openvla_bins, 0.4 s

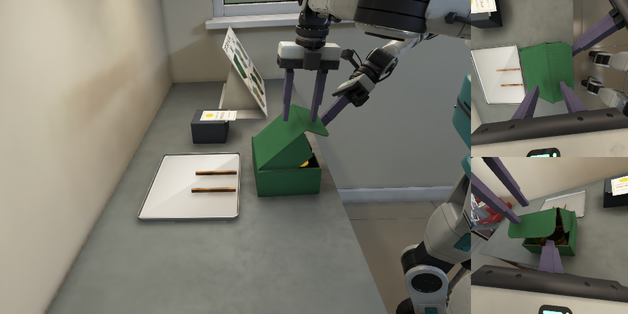R 226 -83 916, -69 72 -10, -14 0 99, 0. L 154 -100 808, -4 86 51, 100 2 5, 56. Base. Camera 523, -5 -86 -51

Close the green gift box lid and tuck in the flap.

122 129 125 128 128 128 0 128 126 127 128 128 128 112 128 128 128
